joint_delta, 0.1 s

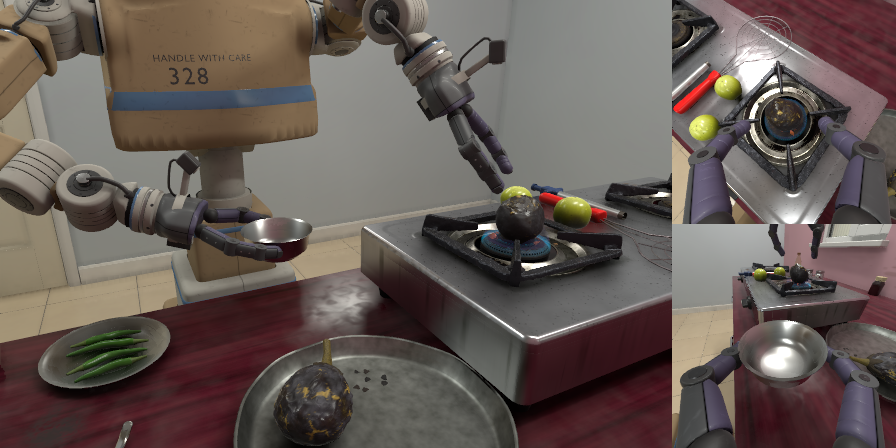R joints 52 37 -71 90 -18 12 143, 487 -32 113, 34 90 -26, 94 -35 0, 79, tips 0 -50 146, 0 46 147. L joints 113 -8 -136 50 -70 9 -83, 617 230 203, 47 40 -79, 64 -76 0, 80, tips 0 49 147, 0 -48 147. Torso joints 443. Camera 1053 -196 344, -85 39 -34, 42 91 -1

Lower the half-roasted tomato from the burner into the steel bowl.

R537444499463481480516485t500519498i500472496 L462510527441499464445499t500500500i500500500 T498
